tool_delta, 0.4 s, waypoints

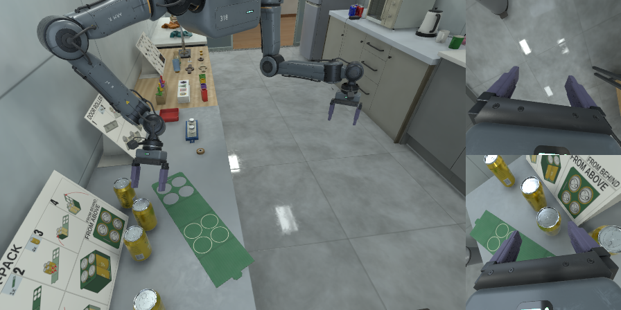R -303 630 611, -11 73 -67, -97 8 25, 94. L 469 614 984, -4 99 -16, -87 5 48, 94. Base. Camera 784, -2 63 77, 100 2 0

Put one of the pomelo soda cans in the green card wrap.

R507517496499500487500 L500500500 B500500500
